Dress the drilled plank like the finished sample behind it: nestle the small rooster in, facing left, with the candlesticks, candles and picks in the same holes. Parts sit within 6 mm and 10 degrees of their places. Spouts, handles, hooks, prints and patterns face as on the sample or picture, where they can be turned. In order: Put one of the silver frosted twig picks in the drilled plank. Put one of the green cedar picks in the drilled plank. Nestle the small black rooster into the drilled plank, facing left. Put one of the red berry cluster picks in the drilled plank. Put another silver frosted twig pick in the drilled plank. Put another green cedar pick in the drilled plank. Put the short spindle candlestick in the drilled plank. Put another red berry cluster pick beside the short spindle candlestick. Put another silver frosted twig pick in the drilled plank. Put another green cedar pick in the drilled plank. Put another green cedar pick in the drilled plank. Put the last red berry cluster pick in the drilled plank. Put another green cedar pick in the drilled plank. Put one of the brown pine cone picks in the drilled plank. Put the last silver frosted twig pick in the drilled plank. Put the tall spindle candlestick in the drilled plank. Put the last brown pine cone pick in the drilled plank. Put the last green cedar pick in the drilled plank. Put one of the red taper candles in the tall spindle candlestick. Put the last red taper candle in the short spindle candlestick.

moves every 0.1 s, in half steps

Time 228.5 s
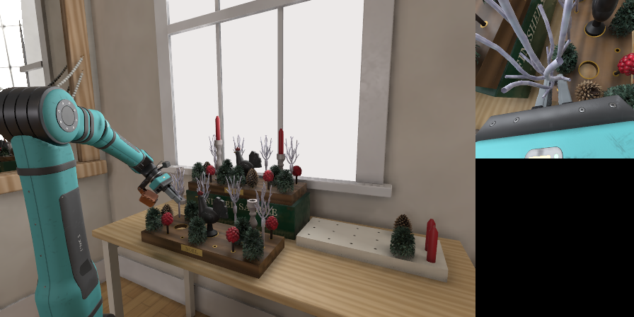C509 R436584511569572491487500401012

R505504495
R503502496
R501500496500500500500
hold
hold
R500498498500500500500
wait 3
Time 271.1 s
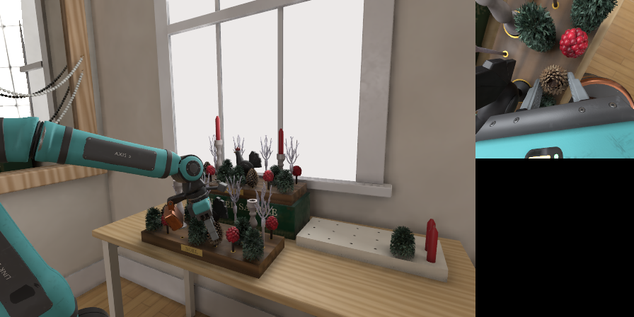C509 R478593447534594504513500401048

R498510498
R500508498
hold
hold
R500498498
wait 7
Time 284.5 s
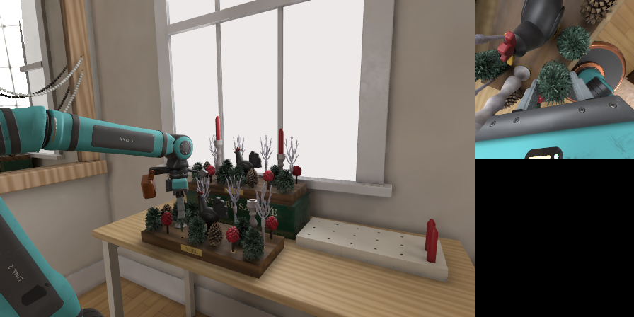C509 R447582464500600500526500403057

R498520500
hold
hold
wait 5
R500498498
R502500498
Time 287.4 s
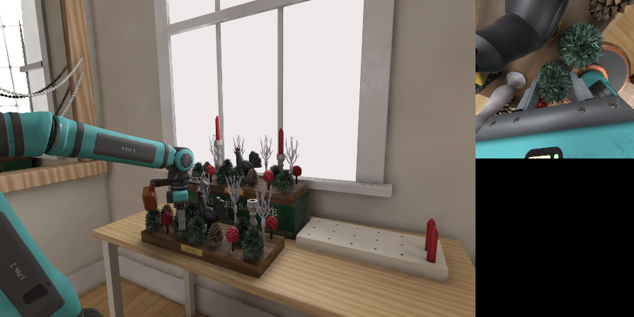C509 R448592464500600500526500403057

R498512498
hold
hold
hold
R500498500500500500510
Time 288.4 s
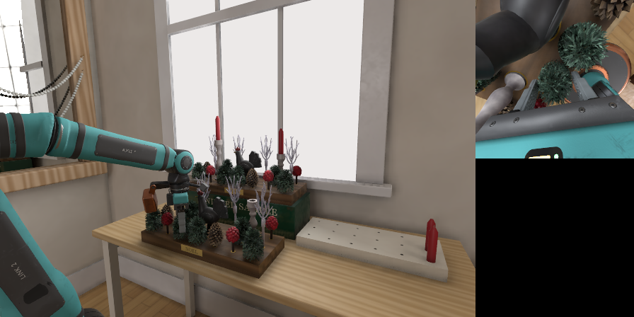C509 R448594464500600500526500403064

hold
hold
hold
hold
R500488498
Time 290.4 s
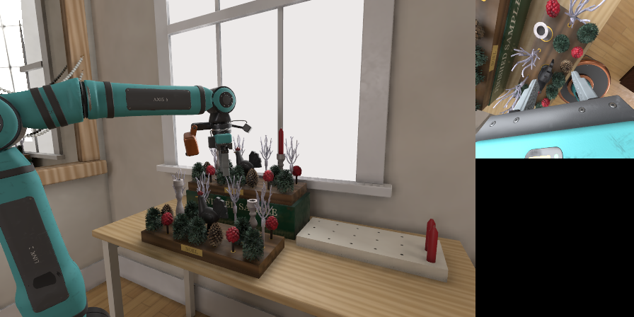C509 R490544458505600501518501402064

R634478475501508492500
R636482475499508494500
R636486475499508492500
R636490477499508494500
R636494477501508492500
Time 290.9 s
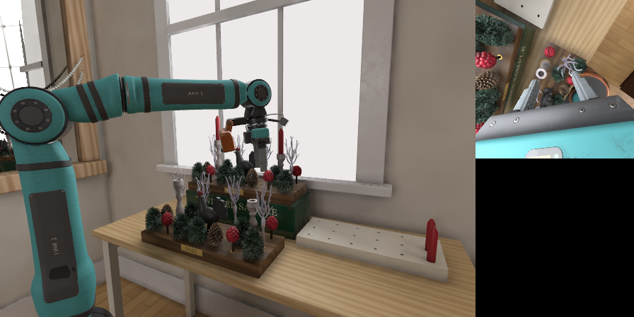C509 R520541454509600501512500401064

R634498477501508494500
R634502475501508492500
R634504477499508492500
R634506477499508492500
R634508479499508494500
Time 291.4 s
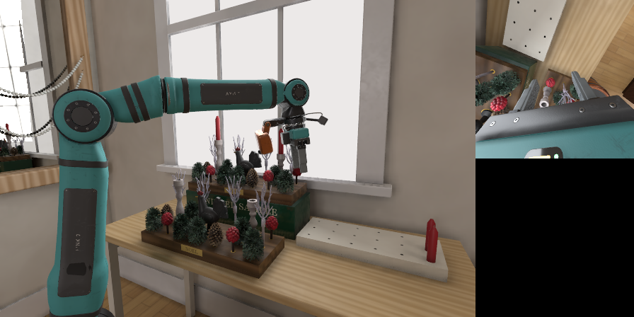C509 R550542449513599501506500400064

R632510477501508494500
R632512479501508494500
R630514479501508492500
R630518479499508492500
R630522479499508492500
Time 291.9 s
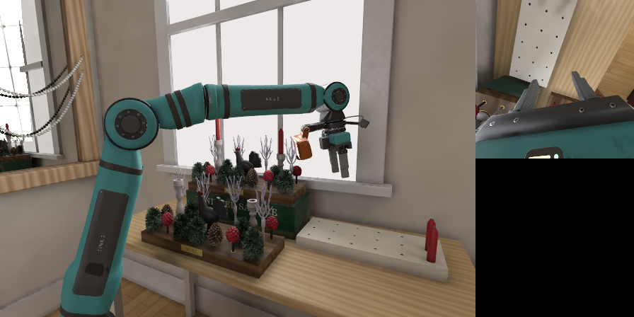C509 R580545444517598500500500400064

R630524479499508494500
R630526479499508494500
R628528478499508494500
R626532478499508494500
R626536480501508494500
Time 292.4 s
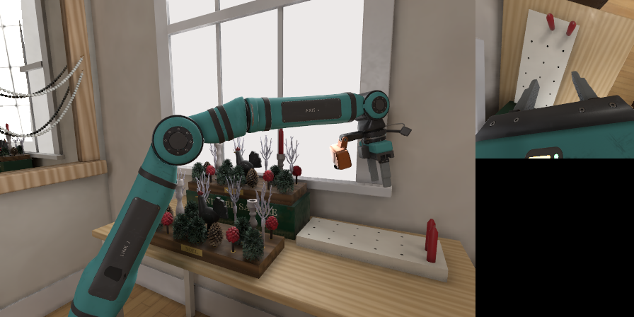C509 R609552440521598499494500400064

R624542478501508494500
R622546480501508492500
R617554481499506492500
R611562482499506494500
R593570484499506496500
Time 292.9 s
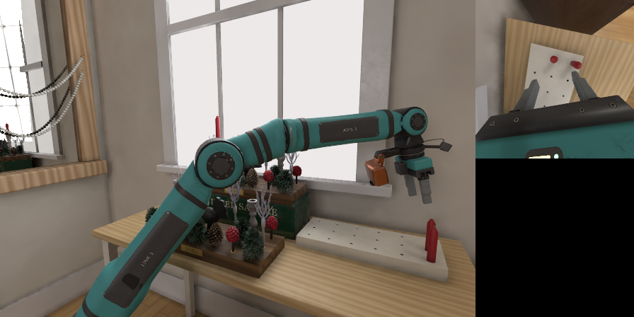C509 R636565436524597497489500401064

R568570487
R539554493
R519536496
R504520499500500498500
hold
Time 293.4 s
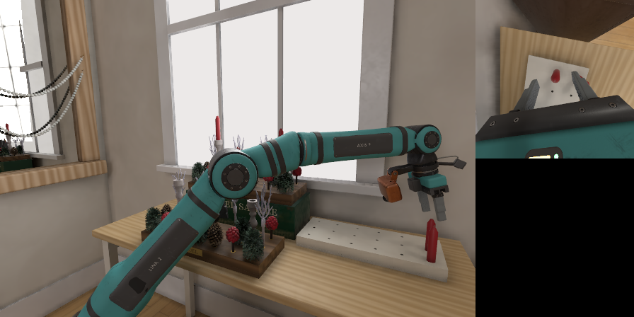C509 R644575434525597497487500401064

hold
hold
hold
hold
R498496500
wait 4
R496494501
hold
hold
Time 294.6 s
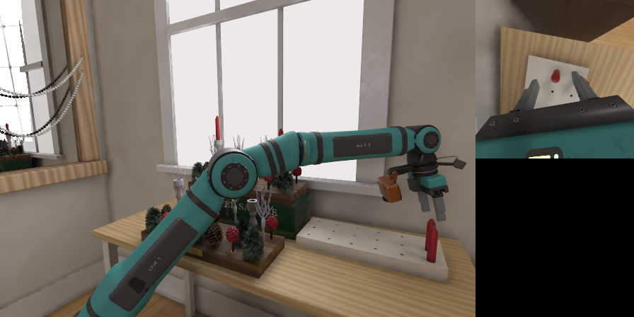C509 R643575435526597497487500401064

R496496499
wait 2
R498504500500500500470
R498514500
R498532500
R496546499
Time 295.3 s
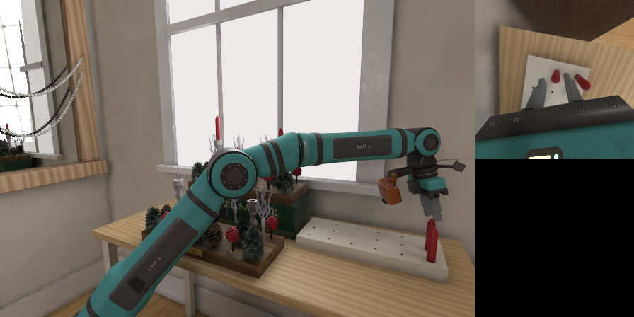C509 R643578435525597497487500401034

R496550499
R496546499
R498534500
R498524500
R498512500
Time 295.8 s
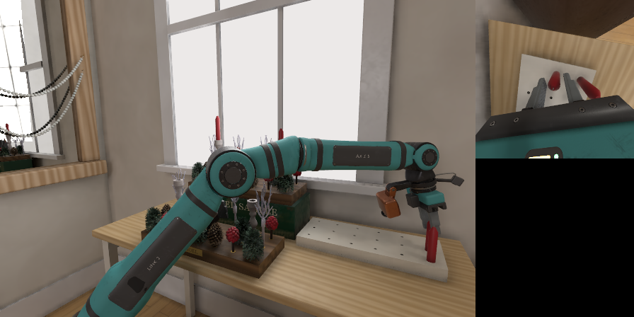C509 R643588435525597497487500401034

R496504499
hold
hold
R498496500
R498496500500500500475
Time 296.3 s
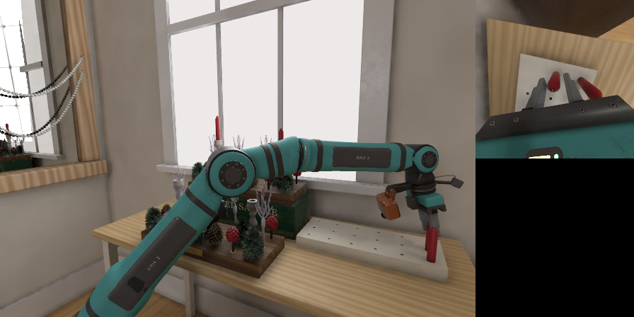C509 R643589435525597497487500401034

hold
hold
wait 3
R498486500
R498474500
R498460500
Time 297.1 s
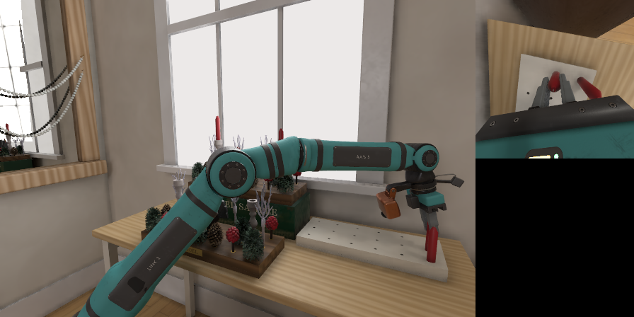C509 R643587435525597497487500401020

R496452499
R494442499
R490430501
R471416506
R448408513
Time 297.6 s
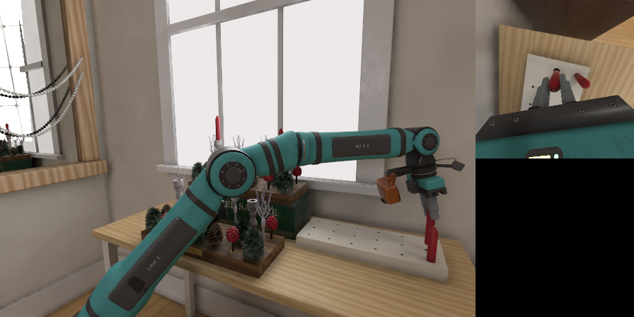C509 R642575435525597497487500401020

R420406522
R402412525
R391424528
R385430527
R383436531
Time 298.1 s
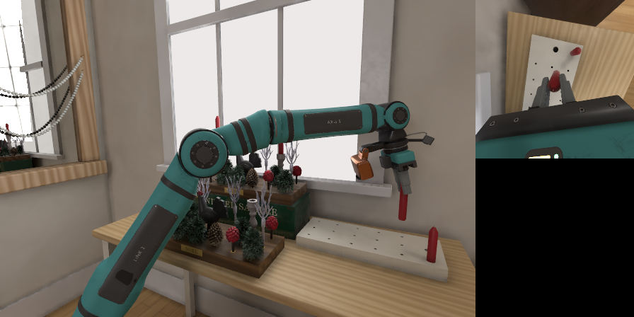C509 R622557440526597497487500401020

R381440531
R379444531
R377446532
R377450532
R377452532
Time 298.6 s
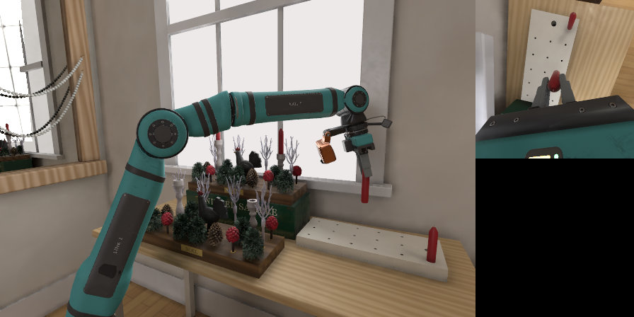C509 R595545447526597497487500401020

R377454532
R375454532
R375456534
R375458534
R375460534
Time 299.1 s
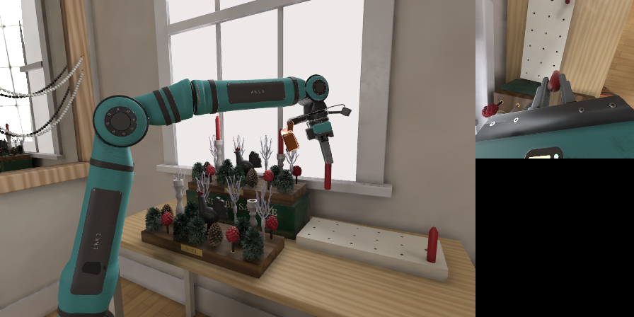C509 R568536455526597497487500401020

R373462532
R373464532
R373464534
R373466534500500500500
R371468534
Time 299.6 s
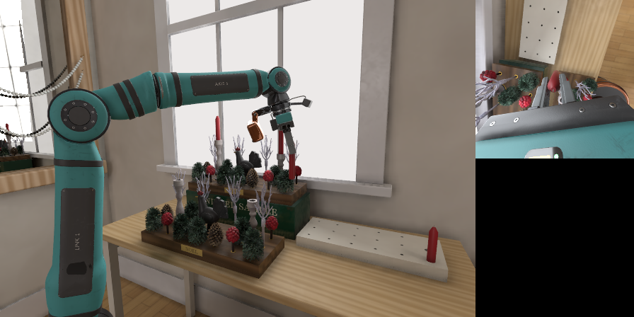C509 R541529462526597497487500401020

R371470534
R371470534
R371474534
R373474534
R373478534
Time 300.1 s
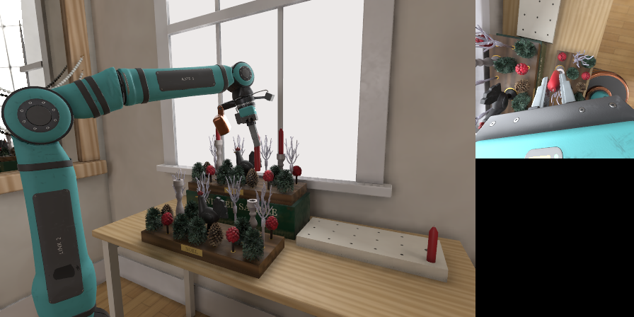C509 R512523469526596496487500401020

R371478534
R371480534
R371482534
R370486535
R370490535
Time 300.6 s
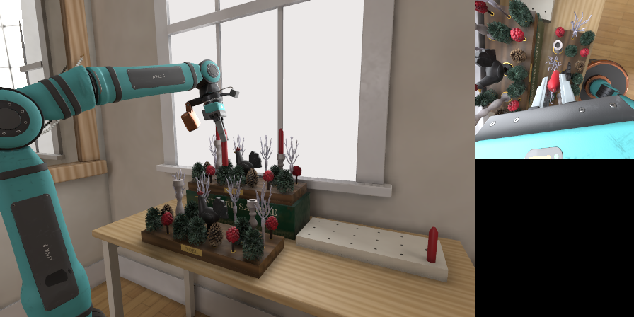C509 R484519477526596496487500401020

R370492535
R371498534
R371506534
R373514534
R385530531
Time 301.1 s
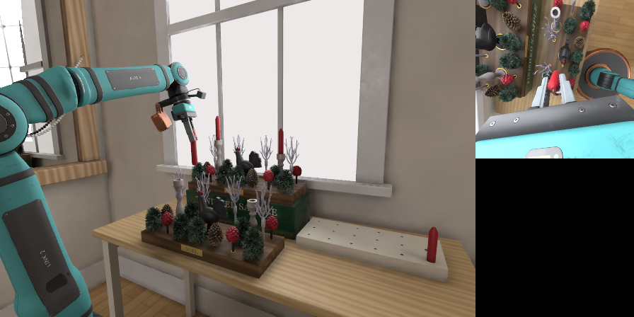C509 R456520484527596496487500401020

R402542525
R433550517
R461552509
R483546506
R494536501
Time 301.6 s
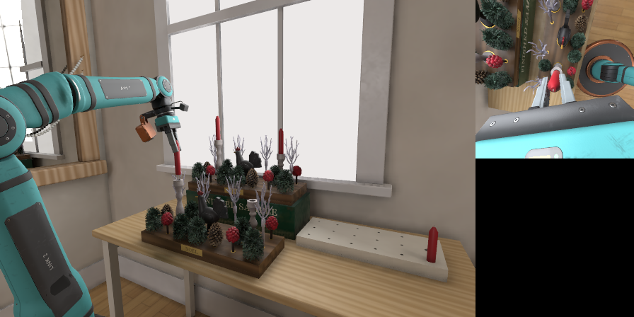C509 R442530488526596496487500401020

R498518500
R498508498
hold
hold
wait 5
R501498496
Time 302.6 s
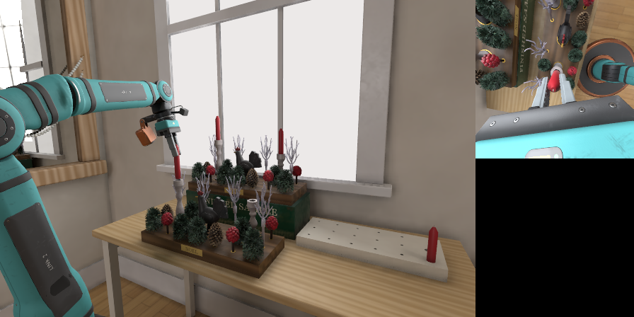C509 R441533488526597497487500401020

hold
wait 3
R500500500
R500502500
R500504500
R498504498
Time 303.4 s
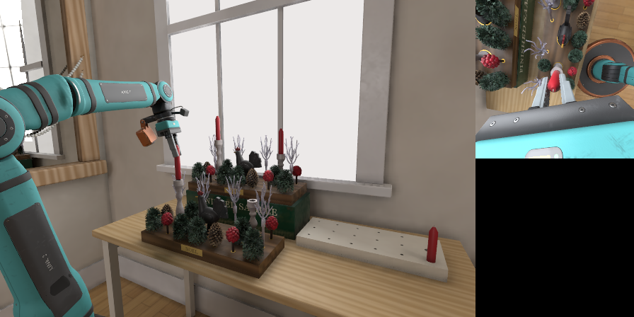C509 R442534488526597497487500401020

R498506498
R498506498
R498506498
R498506498
hold
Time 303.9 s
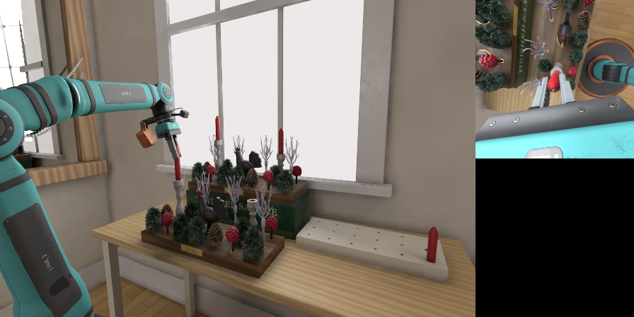C509 R442535488526597497487500401020

hold
hold
R500506498
R500510498
R500514498
R498516498
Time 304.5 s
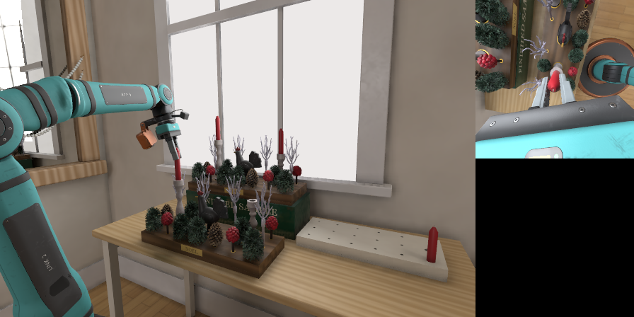C509 R442536488526597497487500401020

R498520498
R500522498
R500520498
R500518498
hold
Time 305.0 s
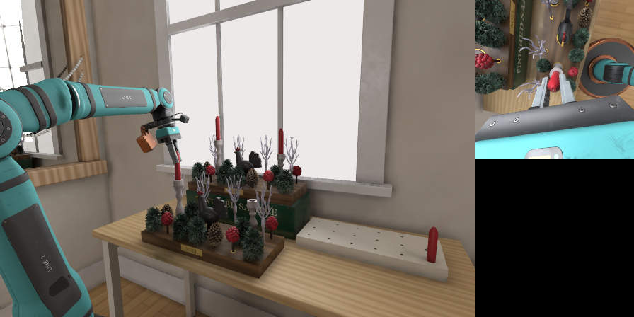C509 R442539488526597497487500401020

hold
hold
R500498500500500500500
hold
hold
hold
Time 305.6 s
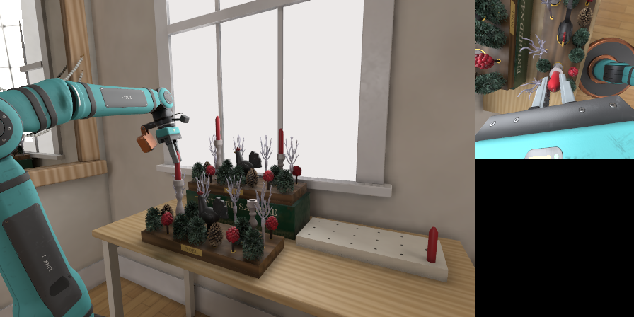C509 R442539488526597497487500401020

hold
R498498498500500500515
hold
hold
R498498498
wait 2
R500494498
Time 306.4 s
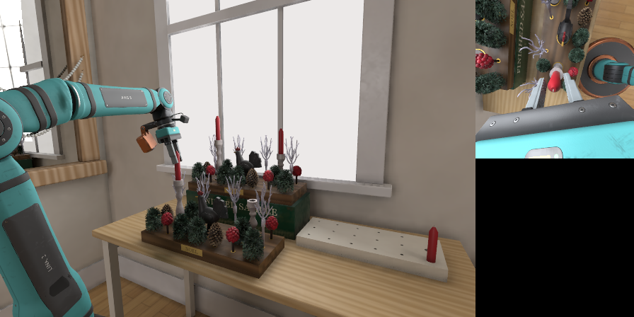C509 R442539488526597497487500401035

R500484498
R500460498
R503438496
R515428492
R532434486
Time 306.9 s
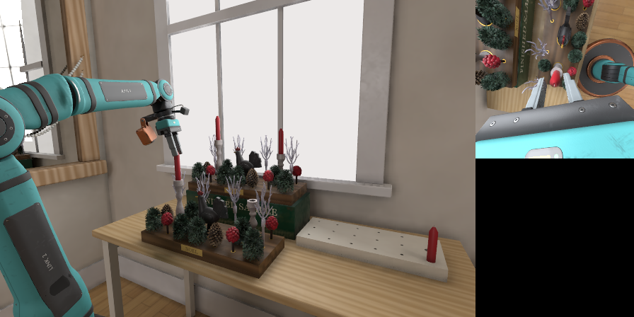C509 R442531488526597497487500401035

R562452476500502502500
R591468466500504502500
R612484458501506504500
R621494453
R623502452501504504500
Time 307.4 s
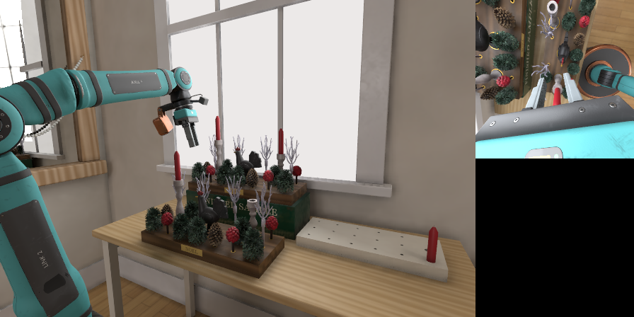C509 R462524481522597497485500401035

R623506452500504502500
R625510454499506504500
R625514454500506502500
R625516452499506504500
R623518452500506502500
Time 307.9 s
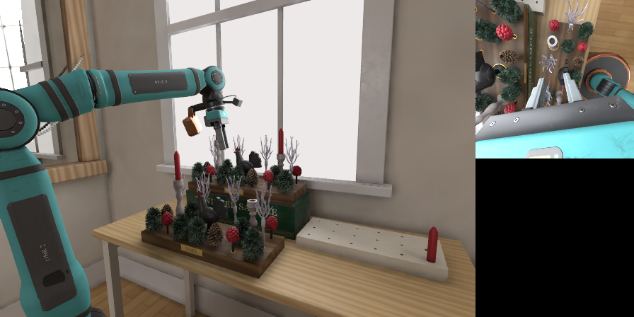C509 R489526471519598497481500402035

R623520454499506504500
R623520454500506502500
R623522454501506504500
R623524454
R621524453502504502500
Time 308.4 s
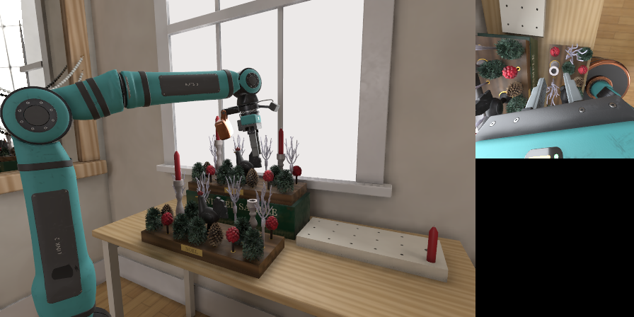C509 R517531461515599497477500403035

R621526455500506502500
R621526455499506504500
R621528455499506504500
R621530455499504504500
R619530455501504504500
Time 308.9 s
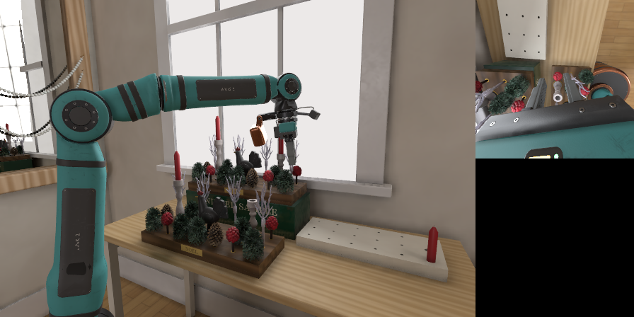C509 R544538452511599497473500404035

R619530457501504504500
R617530457502506502500
R617532457500506502500
R617532455500506502500
R617534457501504504500
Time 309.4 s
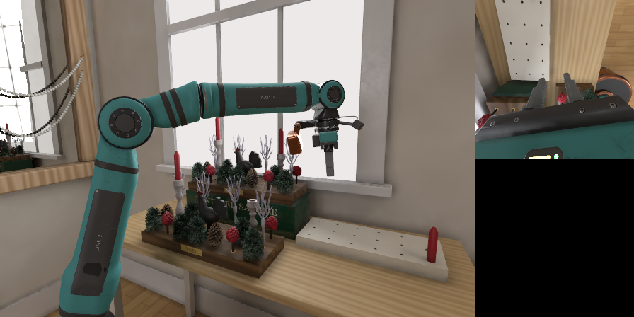C509 R571545442508600498470500405035

R617534457501504504500
R615536456501504504500
R617538457500506502500
R615540456502506502500
R614542458502506502500
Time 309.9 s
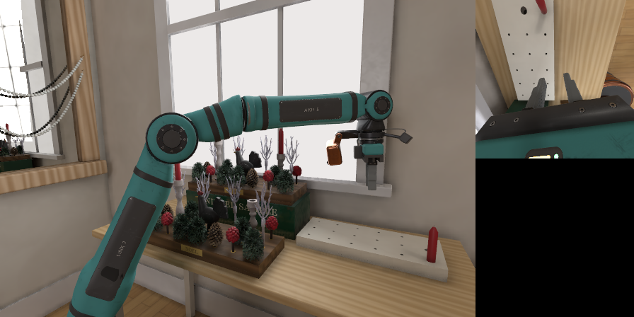C509 R598554433504600499466500406035

R612544458502504502500
R612548458500504502500
R610554460499504504500
R606558461501504504500
R589560467
